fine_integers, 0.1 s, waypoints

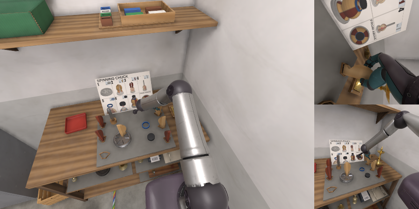R 694 62 110, 3 -63 -78, 100 5 1, 34, tips 15 21 124, 24 71 125, 6 70 125, -10 40 57, -21 40 52. Camera 22 146 912, 65 -7 -75, -11 -99 0
69435,6226,10986,17767,18619,-6255,3432,1548,2092,12414,2384,7096,12540,627,6950,12540,-1004,4045,5709,-2130,3984,5203

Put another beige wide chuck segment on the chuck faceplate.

66007,9414,13852,16302,19724,-5842,1993,1697,4362,11821,2274,5818,12249,552,5975,12120,-1004,4245,5609,-2089,3997,5196
